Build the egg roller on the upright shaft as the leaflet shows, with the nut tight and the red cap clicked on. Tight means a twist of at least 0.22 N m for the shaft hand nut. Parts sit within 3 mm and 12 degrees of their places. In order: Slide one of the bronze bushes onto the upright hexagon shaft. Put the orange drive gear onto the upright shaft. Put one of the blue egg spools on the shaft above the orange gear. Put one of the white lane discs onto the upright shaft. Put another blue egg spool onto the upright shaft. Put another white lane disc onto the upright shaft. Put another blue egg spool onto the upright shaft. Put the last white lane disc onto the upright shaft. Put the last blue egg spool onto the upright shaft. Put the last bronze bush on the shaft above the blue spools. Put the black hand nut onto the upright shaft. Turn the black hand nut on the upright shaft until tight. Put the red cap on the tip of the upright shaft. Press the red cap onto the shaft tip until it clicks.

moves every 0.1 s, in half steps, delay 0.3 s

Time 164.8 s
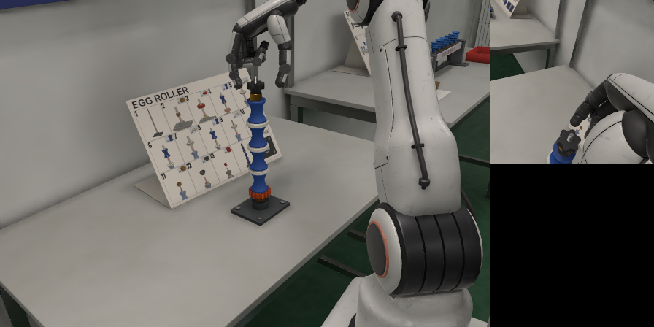C527 R506568496498594465400501506043t521522677i521611678m509562605r486557594l470556584e553514419

Rt500504500i500494500
Rt500505500i500493500
Rt500505500i500493500
Rt500505500i500493500
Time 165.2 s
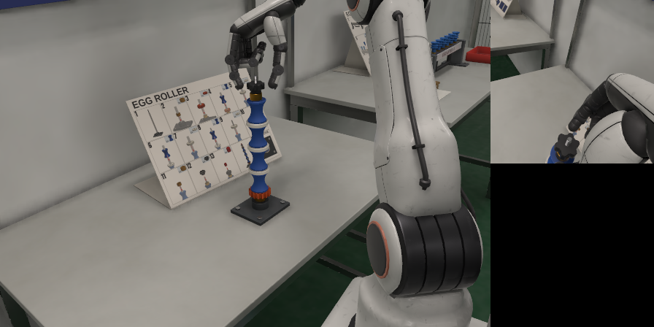C527 R504568496497594465400500509032t521528677i521601678m509562605r486557594l470556584e552514418

Rt500505500i500493500
Rt500505500i500493500
Rt500505500i501493500
Rt500505500i500498499
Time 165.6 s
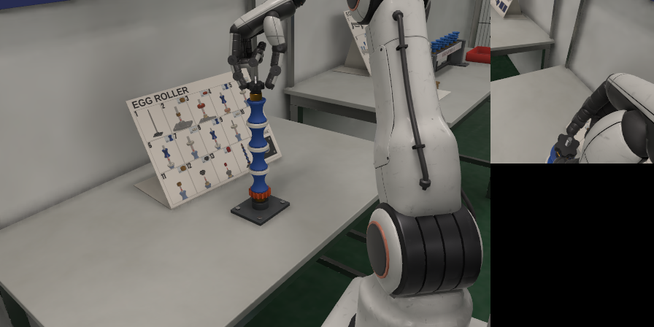C527 R504568496497594465400500509021t522535677i522592679m509562605r486557594l470556584e552514417

Rt500502500
R502498498500508500500t500507498i501489497m500500499r500500498l500500499
R504498498500522500500t500512497i502482496m500499495r500500496l500500496
R506498496502534500500t501517495i503479494r500500496
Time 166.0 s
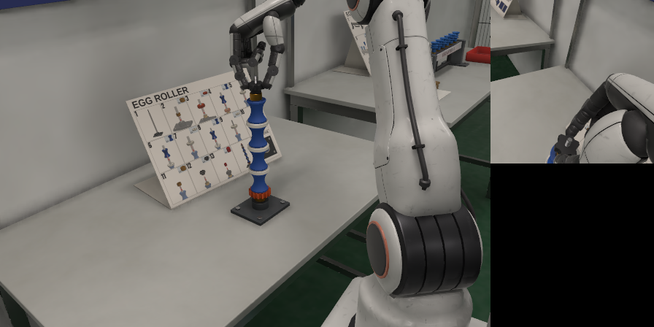C527 R504568496497594466400500509015t522539677i522590679m509562606r486557594l470556584e552514417

R506498496502544500500m500500495r500500496l501501496
R508498497502550500500m500500495r500500496l501501496
R508498497502550500500r500500496
R508496495502550500500m500500496r500501496l500501497
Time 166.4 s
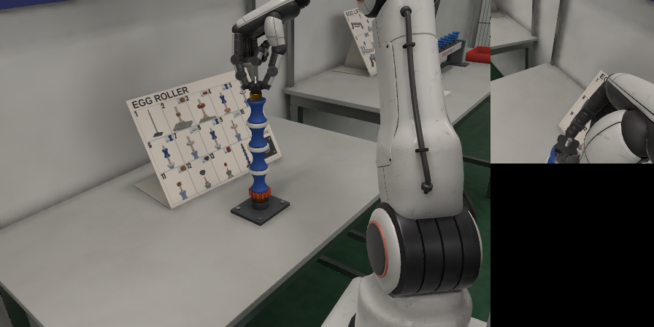C527 R504568496492594466403500524013t521540677i522588679m509561602r486557591l470556581e554511412

R508496495502550498500m500500496r500501496l500501497
R506496494502552498500
R506496494504550498500t503516496m500500496r499501496l500501497
R507496492504548498500
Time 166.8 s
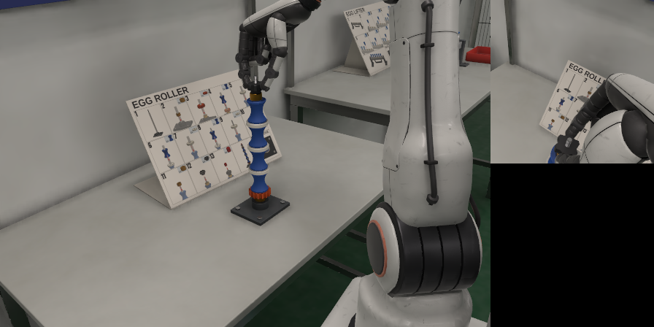C527 R504568496480593471418500557013t521540676i522588679m509562596r486557586l470557577e556504397

R507496492502550500500m500501497r499502498l500501498
R505496492502550500500
R505496492500550498500m500502498r500502499
R503496492500548498500
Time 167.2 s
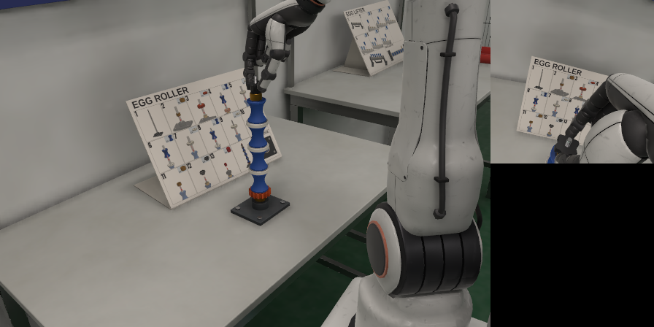C527 R505568496470594482450500586013t521540676i522588679m510562591r486558581l469559573e557501381

R503496492502546498500
R503496492502544498500
R501496492500544498500
R501496492500544498500
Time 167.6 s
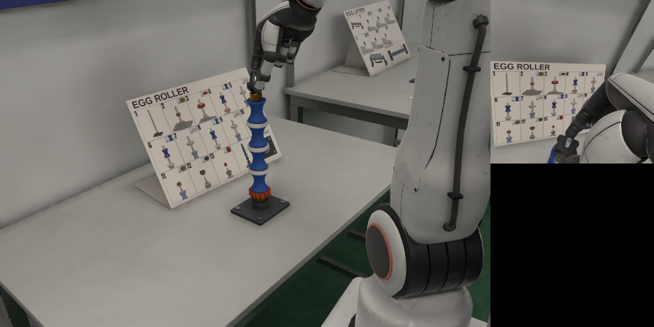C527 R505569496465594494485501599015t521540676i522588679m510564589r486560580l469559572e558501368

R501496492500544498500
R499496492500544498500
R499496492498546498500
R499496492498548500500
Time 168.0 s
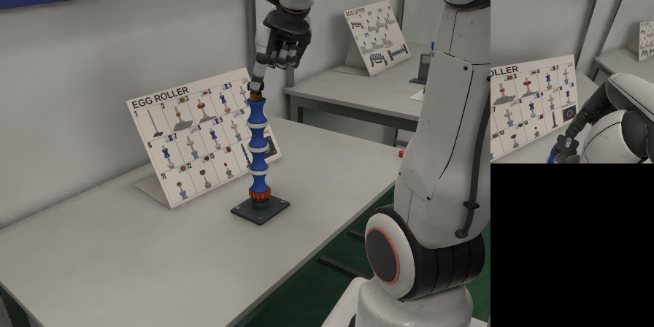C527 R506569495466594506519500598015t522540676i522588679m510564589r486560580l469559572e561501361

R498496494500548500500
R496496494500548498500
R496494494498548498500
R496496494498550500500
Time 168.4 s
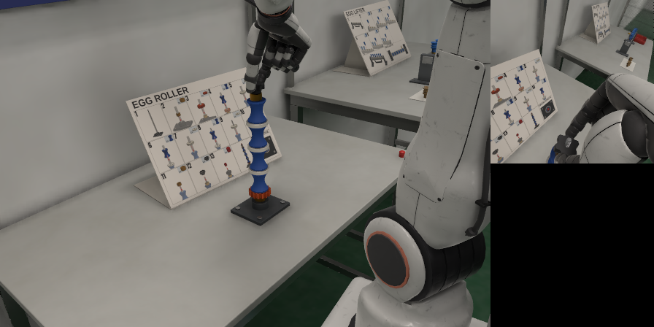C527 R506569495469594516548501588015t522540676i522588679m510564589r486560580l469559572e562501362

R496496496498550500500
R496496496498550500500
R496496496498548500500
R494496496500548500500
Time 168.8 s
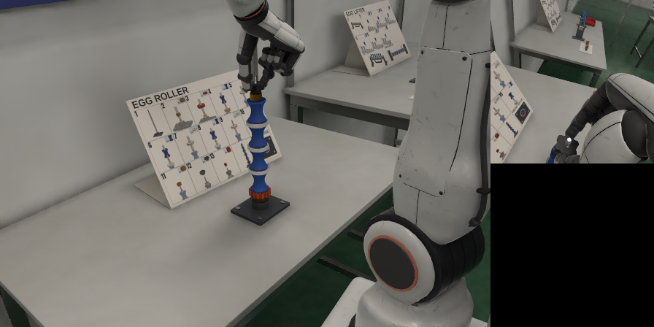C527 R506569495479594528580500560015t522540676i522588679m510564589r486560580l469559572e559501370

R494496498500550500500
R496496498498550500500
R496496498498546500500
R496498500498538500500
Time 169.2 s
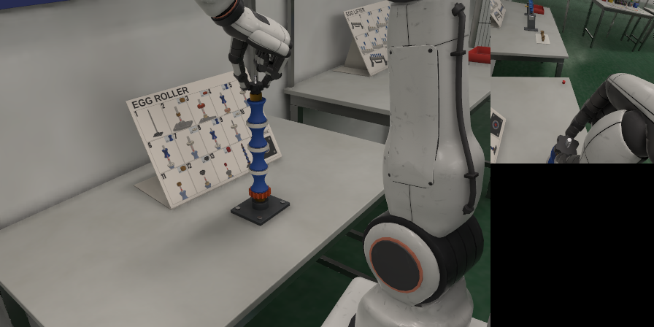C527 R506568494490594534596500527015t521540676i522588679m510564589r486560580l469559572e550501380

R498498500500522500500
R498498500500508500500
hold
hold
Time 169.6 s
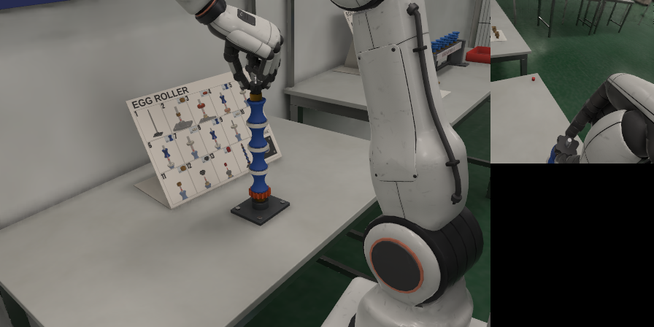C527 R505568494501594534600500496015t520540676i522588679m510564589r486560580l469559572e540505391

R500496500500512500500
R498496500500524500500
R498498500500530500500
R498498500500534500500t505516496
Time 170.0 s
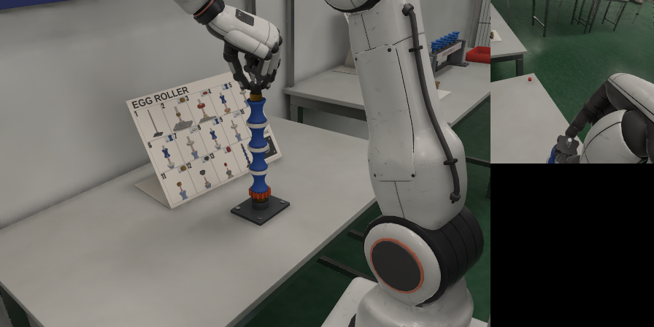C527 R505568494502594534600500493015t521540676i522587679m510564589r486560580l469559572e539505392

R496498500500538500500
R496498498500538500500t509517496
R498498498498534500500
R498498498498528500500t513516497
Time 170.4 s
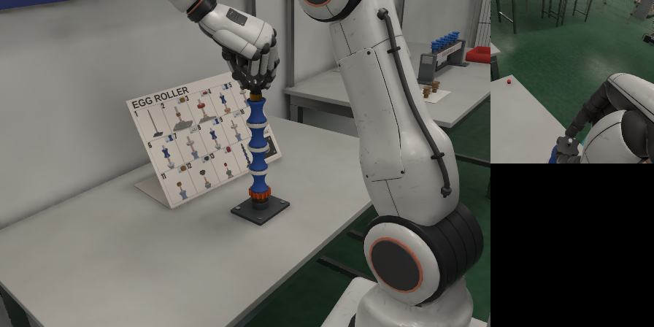C527 R505568494509594533597500474014t517540676i522588679m510564589r486560580l469559572e534508399

R498500498500518500500
R500500496t516516497
hold
hold
